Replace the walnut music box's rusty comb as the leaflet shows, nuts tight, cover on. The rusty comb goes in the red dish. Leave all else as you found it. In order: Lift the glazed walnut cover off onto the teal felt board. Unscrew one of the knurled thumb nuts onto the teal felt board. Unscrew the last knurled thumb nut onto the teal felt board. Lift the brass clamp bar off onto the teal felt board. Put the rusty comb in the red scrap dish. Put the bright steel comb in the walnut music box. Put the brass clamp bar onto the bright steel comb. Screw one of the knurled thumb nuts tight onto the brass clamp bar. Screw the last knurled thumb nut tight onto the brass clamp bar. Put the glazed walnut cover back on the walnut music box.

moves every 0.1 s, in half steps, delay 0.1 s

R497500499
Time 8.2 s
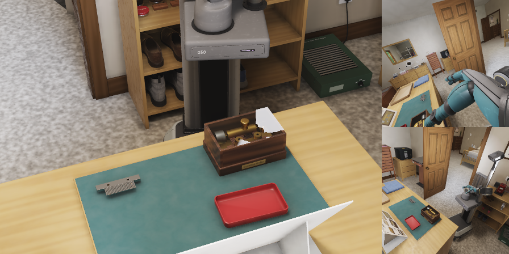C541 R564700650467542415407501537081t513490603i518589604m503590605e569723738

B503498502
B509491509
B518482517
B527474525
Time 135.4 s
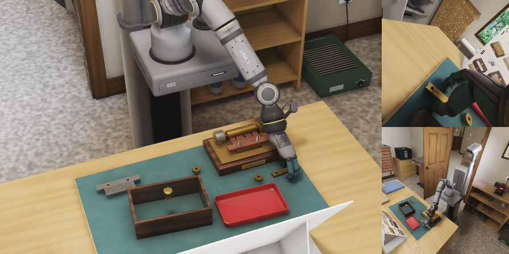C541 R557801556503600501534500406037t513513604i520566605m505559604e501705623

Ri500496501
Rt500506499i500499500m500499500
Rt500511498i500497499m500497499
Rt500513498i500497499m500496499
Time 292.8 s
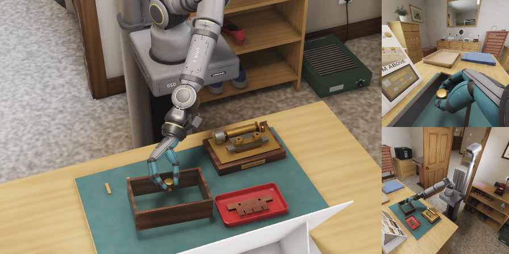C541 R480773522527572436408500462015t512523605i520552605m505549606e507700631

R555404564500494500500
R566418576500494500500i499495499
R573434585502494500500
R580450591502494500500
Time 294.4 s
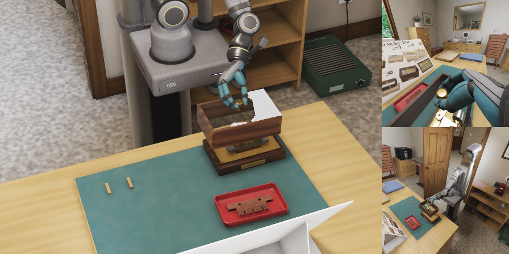C541 R526757573533572439412500452014t512523604i521552606m504549605e501680672

hold
hold
hold
hold
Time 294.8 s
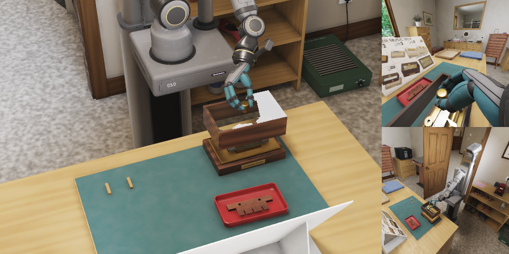C541 R529761577533572439412500452014t512523604i521552606m504549605e508684677

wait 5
R498514498500498500500t503511497i498494498e519512506
R498528496e540526513
R498544496500498498500e561542518
R498554496500498498500e569552521
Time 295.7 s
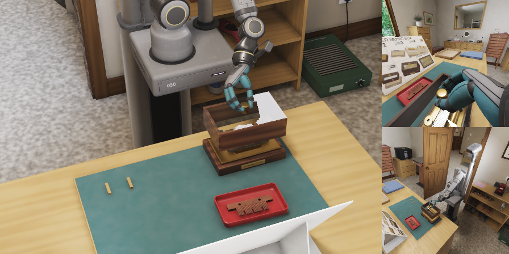C541 R529763577533572439412500452014t513523604i520552605m504549605e510685677

R498556498e567556520
R498556500e560556514
R498544500e546546510
R498536500t501509498i499495499m500496499e533534506
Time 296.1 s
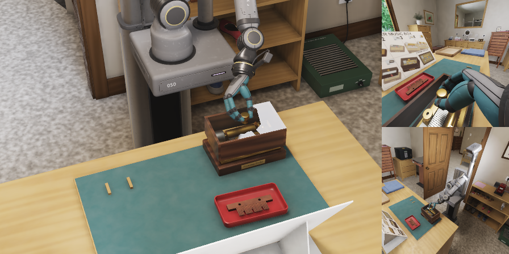C541 R529772576534571439413500451014t513523604i520552605m504548605e521694681

Rt500503500i500498500m500499500e521522505
Rt500499500i500501500m500501500
Rt501499500i500501500
Rt501498499i500502499m500502499
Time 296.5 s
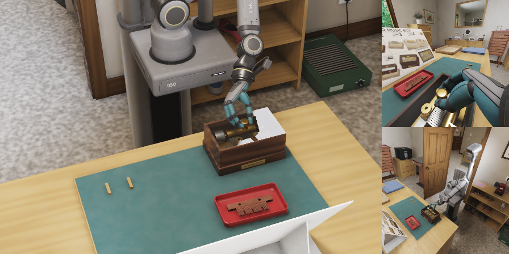C541 R529776576535571439413500451016t513522605i520553606m504549606e525698682

Rt501498500i500502500m500502500
Rt500495500i500507500m500508500
Rt500490500i500512500m500515500
Rt499492500m501513500
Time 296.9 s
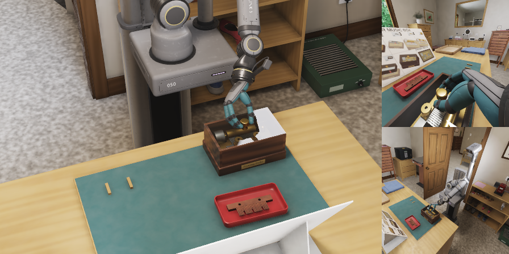C541 R529776576535571439413500451029t513517605i520560606m504557605e526698682

Rt499496500i500506500
Ri500502500
hold
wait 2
R495478505t500498500i500502500m500502500e485488512
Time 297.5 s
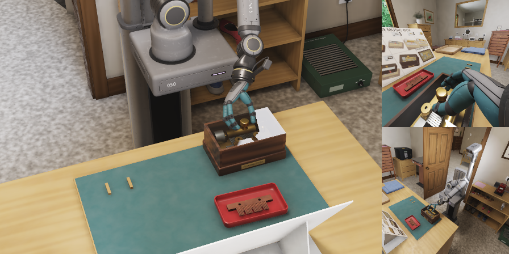C541 R529776576535571439413500451040t512513605i520566606m505565605e526698682

R490454515t500492500i500507500m500508500e462468521
R483426526t500490500i500509500m500510500e434446533
R478408535
R473398542
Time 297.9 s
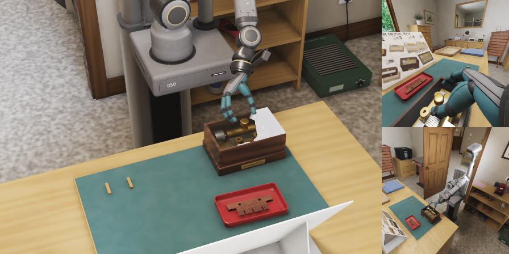C541 R527767580535571439413500451057t512505605i520574606m505574606e517692686

R471396544e374436538
R470398546e372448537
R471404544e382464539
R475418540e402480539
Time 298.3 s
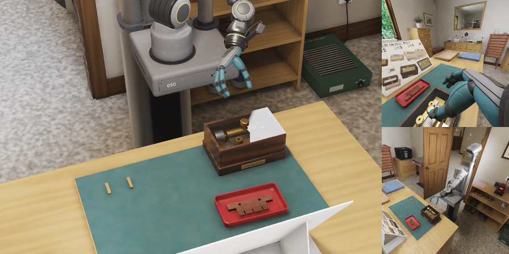C541 R524752586535571439413500451060t512503605i520575606m505575605e503684691

R480432533502500500500e428494537
R487454522
hold
hold
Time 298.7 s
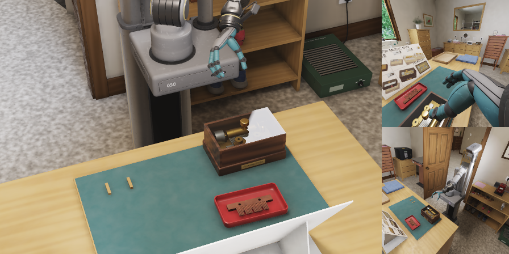C541 R521742591535572440413501451060t512503605i520575606m505575605e490682697

hold
hold
hold
hold
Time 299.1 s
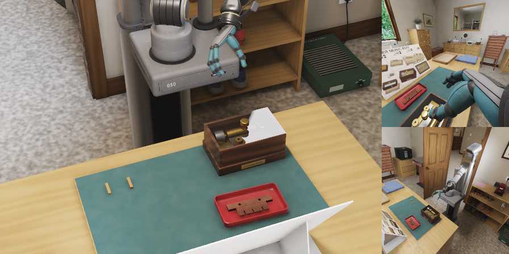C541 R521741592535572440413501451060t512503605i520575606m505575605e489682697

hold
hold
hold
hold
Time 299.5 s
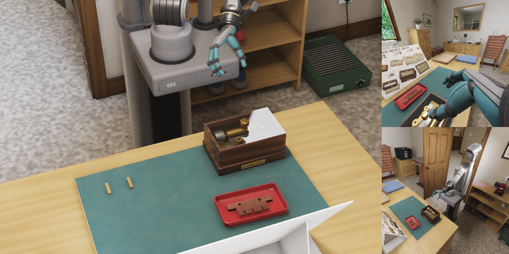C541 R521741592535572440413501451060t512503605i520575606m505575605e489682698

hold
hold
hold
hold
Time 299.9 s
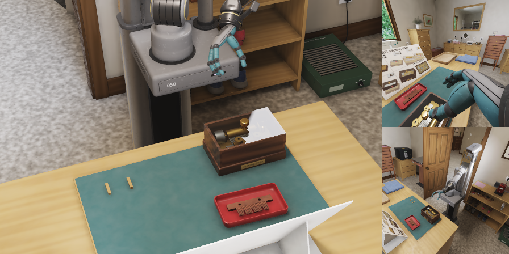C541 R521741592535572440413501451060t512503605i520575606m505575605e489682698

done
